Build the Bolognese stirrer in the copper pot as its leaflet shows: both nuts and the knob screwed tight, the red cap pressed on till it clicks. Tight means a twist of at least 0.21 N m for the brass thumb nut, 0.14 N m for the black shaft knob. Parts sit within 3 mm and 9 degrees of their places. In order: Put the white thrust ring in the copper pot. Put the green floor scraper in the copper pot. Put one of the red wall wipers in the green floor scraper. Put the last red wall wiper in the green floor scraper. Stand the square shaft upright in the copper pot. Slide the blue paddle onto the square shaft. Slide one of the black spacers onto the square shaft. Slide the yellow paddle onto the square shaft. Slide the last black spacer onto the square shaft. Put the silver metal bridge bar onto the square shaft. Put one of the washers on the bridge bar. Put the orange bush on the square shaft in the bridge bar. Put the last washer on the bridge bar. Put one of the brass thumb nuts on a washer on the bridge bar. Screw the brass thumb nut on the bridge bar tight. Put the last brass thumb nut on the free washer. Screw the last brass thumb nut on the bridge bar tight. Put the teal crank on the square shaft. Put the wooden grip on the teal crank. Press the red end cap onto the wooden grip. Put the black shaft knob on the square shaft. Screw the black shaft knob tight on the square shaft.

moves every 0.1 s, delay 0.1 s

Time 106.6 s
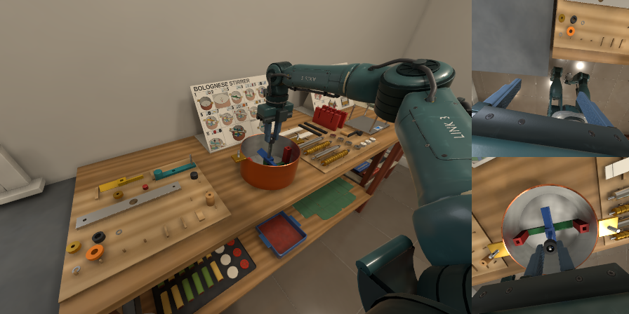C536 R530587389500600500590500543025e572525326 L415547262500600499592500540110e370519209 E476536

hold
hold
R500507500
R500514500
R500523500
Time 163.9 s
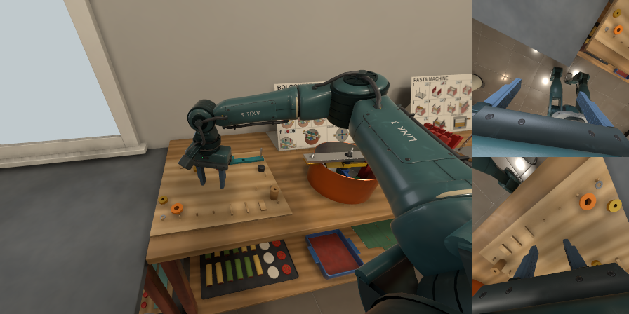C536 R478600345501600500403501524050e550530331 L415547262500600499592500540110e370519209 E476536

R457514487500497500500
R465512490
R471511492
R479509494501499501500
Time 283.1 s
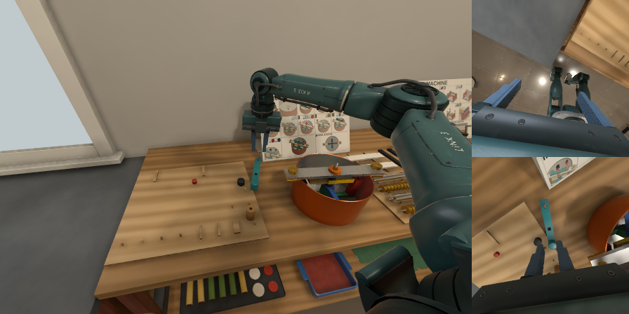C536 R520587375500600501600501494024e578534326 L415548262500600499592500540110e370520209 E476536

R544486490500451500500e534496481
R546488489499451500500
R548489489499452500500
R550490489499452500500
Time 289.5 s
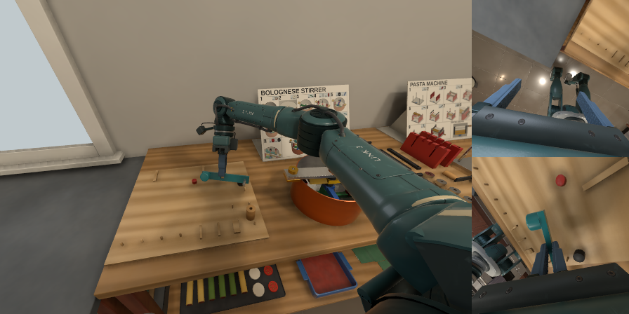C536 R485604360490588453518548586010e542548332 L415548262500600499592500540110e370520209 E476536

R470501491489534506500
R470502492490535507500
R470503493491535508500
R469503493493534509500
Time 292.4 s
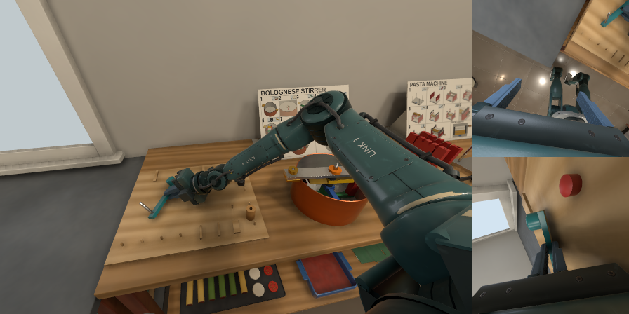C536 R441617352415551517550586489010e545540332 L415548262500600499592500540110e370520209 E476536

hold
hold
R500500500501500499514
R499499500501500499504
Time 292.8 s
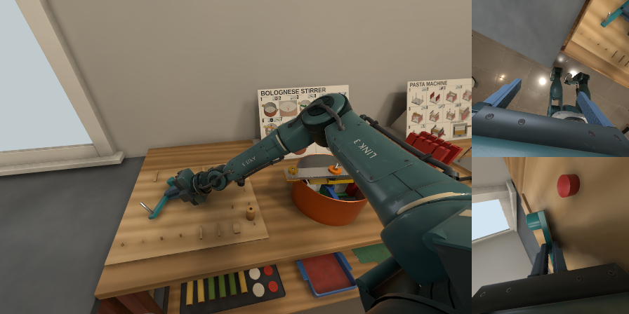C536 R441617352416551516550586489010e545541332 L415548262500600499592500540110e370520209 E476536

R501500500
R503500500
R505500499
R506500499
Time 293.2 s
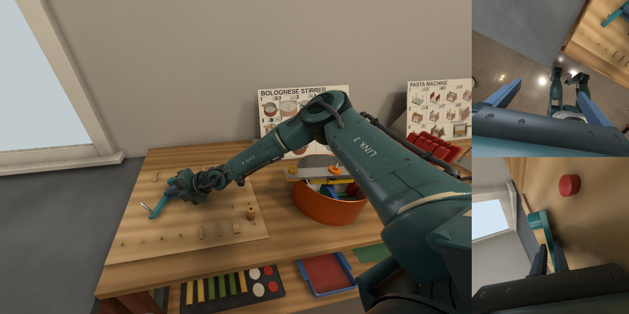C536 R442617352416551517550586489014e545539332 L415548262500600499592500540110e370520208 E476536

R507499499
R508499499
R510498498
R511496498
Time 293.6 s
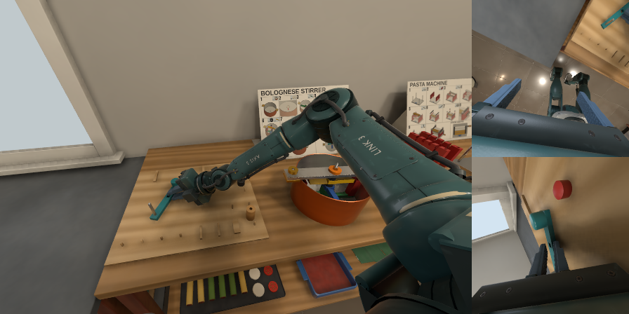C536 R445616351416551517550586489014e547538332 L415548262500600499592500540110e370520208 E476536

R511493498
R511489498
R510486497
R508485498
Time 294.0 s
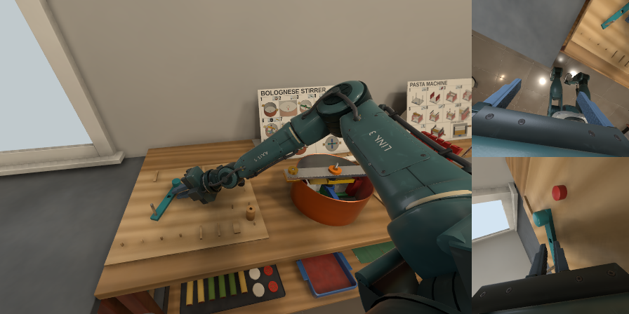C536 R450613350416552517550586489014e551535332 L415548262500600499592500540110e370520208 E476536

R505491499
hold
hold
hold
R495496501499500495500
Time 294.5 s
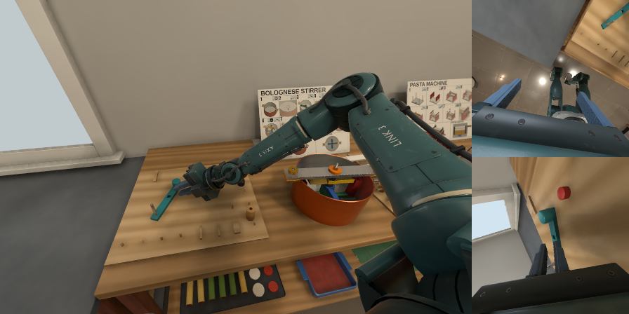C536 R452610350416552517550586489014e554532331 L415548262500600499592500540110e370520208 E476536

R492492502498500489530
R489489503496500481500
R491491503495501474500
R492490503494502468500e449464478
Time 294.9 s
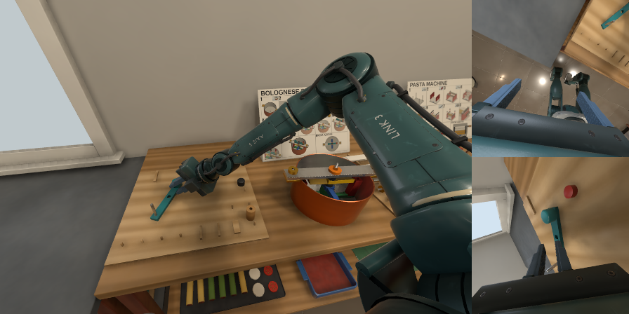C536 R449607350425564515563577487024e545522329 L415548262500600499592500540110e370520209 E476536

R494490502493502464500e452483481
R495490502493502465500e457502488
R495490501493501468500e459517493
R495491501494501472500e460525494
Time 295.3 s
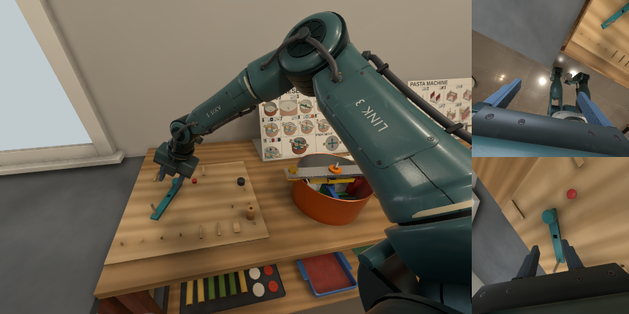C536 R446603352463593508590537480044e525512322 L415548262500600499592500540110e370519209 E476536

R494491501495501477500e462529493
R493493501497501484500e468526492
R493496501498500490500e476522492
R495498501
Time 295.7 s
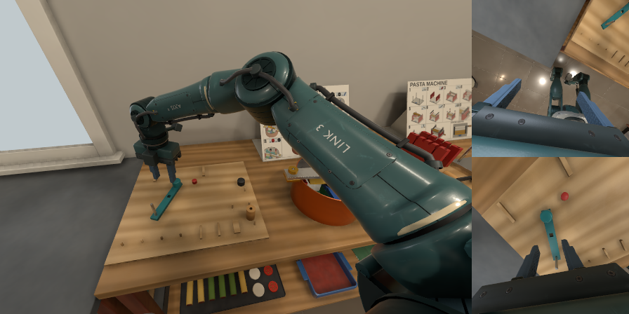C536 R443600352496600501597504477044e510524319 L415548262500600499592500540110e370520209 E476536

hold
R500499501500500500500
hold
R500500500
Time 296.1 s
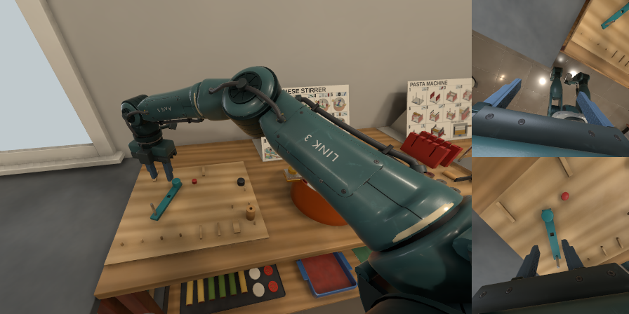C536 R442599353500600500597500477044e506527318 L415548262500600499592500540110e370520209 E476536

R500501499500500500494
R502508498500501500500
R503516497e506509506
R502527497500501500500e506519508
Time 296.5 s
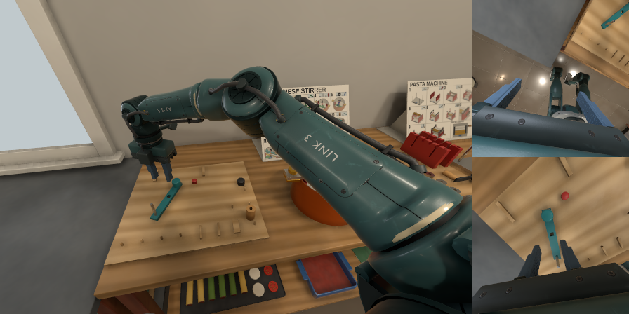C536 R442600352500600500597500477038e507527318 L415548262500600499592500540110e370520209 E476536

R501534499e502526507
R500535499e498524503
R500532500e496519500
R500524500
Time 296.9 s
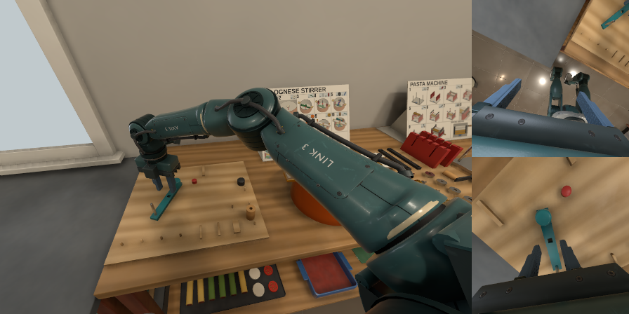C536 R443613351500600500597500476038e508536320 L415548262500600499592500540110e370519209 E476536

R500517500
R500509500
R500503500
hold
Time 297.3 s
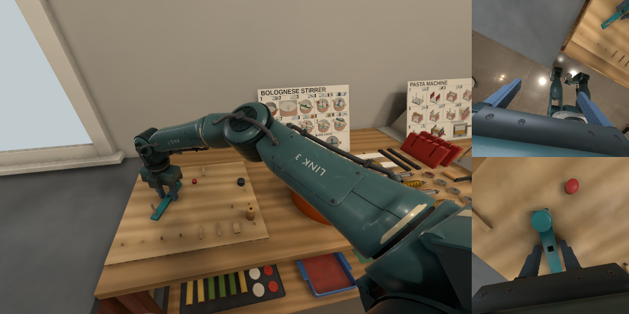C536 R442621351500600500597500476038e506541320 L415548262500600499592500540110e370520209 E476536

R500499501500500500475
hold
hold
hold
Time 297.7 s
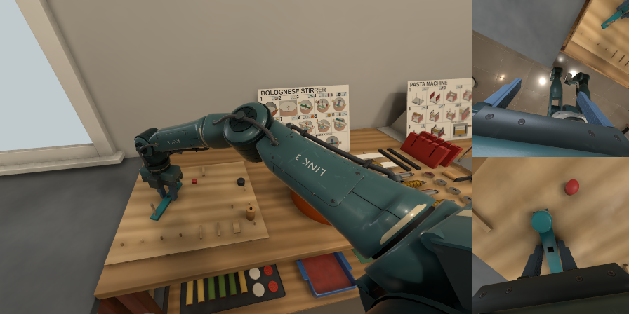C536 R442621351500600500597500476026e506541320 L415548262500600499592500540110e370520209 E476536

hold
hold
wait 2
R503492500500501500500
R508483500500502500500
